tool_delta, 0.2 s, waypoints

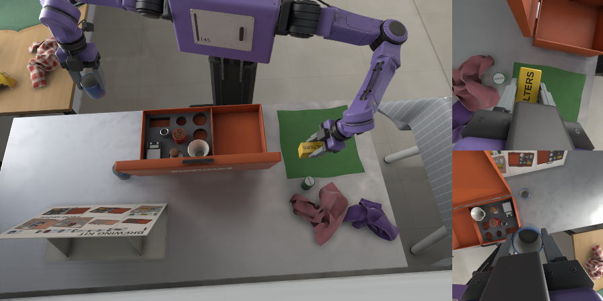R -406 744 544, 0 97 -24, -100 0 -3, 55. L 288 957 425, -41 91 -3, -6 1 100, 44. Base. Camera 1111, -1 92 40, 100 1 0

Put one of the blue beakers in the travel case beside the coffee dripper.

R515457542501501498495 L500500500500500500497 B500500500
